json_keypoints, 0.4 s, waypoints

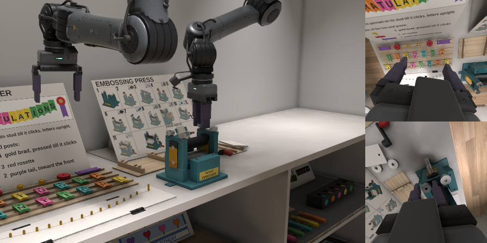R 218 -130 155, 0 0 -100, -97 25 0, 32. L 400 246 253, 10 0 -99, -29 -96 -3, 94. Base. Camera -635 790 413, 70 -69 -20, -70 -71 1
{"right": {"points": [217.5, -130.0, 274.7, 242.7, -136.6, 154.7, 192.6, -123.6, 154.7]}, "left": {"points": [387.5, 245.7, 372.0, 383.4, 191.3, 250.9, 416.3, 300.4, 254.4]}, "base": [0.0, 0.0, 0.000]}

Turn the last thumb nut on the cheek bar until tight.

{"right": {"points": [217.5, -129.3, 274.7, 235.9, -134.2, 154.7, 199.4, -124.6, 154.6]}, "left": {"points": [387.1, 246.2, 372.2, 383.1, 191.7, 251.0, 415.9, 300.8, 254.6]}, "base": [0.0, 0.2, 0.000]}
